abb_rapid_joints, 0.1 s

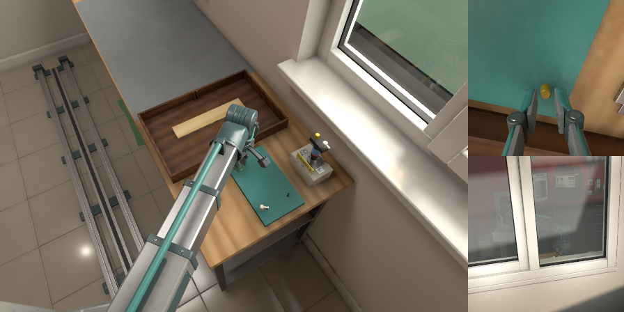R joints -56 89 114 103 0 -89 -70, 427 562 829, 0 0 -100, -80 -59 0, 20. Torso joints 580. Base. Camera 316 92 1659, 10 52 -85, 98 -20 -1
MoveAbsJ [-56.1,88.8,113.7,103.2,0.0,-88.9,-70.3], vmax, fine, tool0;
g_MoveTo 20.3;
Set_torso [580.0];
Set_base [0.0,0.0,0.0];

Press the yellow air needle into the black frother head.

MoveAbsJ [-56.1,87.6,113.8,103.3,0.0,-87.6,-70.3], vmax, fine, tool0;
g_MoveTo 18.4;
